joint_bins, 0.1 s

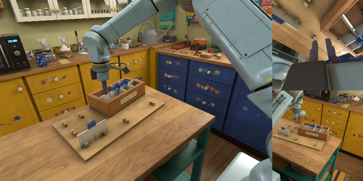R joints 16 45 44 89 -55 71 -47, 616 101 1015, 1 0 -100, 90 -43 1, 20. Torso joints 562. Base. Camera 102 328 1279, 72 -53 -44, -61 -79 -5

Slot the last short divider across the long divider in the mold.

126 127 131 133 127 126 122 71 128 128 128 128
